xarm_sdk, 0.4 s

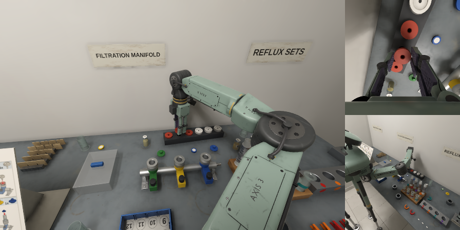R 756 -82 932, 0 0 -100, -91 -42 0, 38. Base. Camera 244 -7 1352, 83 -7 -55, -8 -100 0
arm.set_servo_cartesian([755.9, -82.4, 932.0, -180.0, 0.1, -65.3])
arm.set_gripper_position(270)
base.move(0.0, 0.0, 0.0)

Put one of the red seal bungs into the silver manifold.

arm.set_servo_cartesian([701.3, -49.0, 972.2, -180.0, 0.1, -65.3])
arm.set_gripper_position(217)
base.move(0.0, -0.2, 0.0)
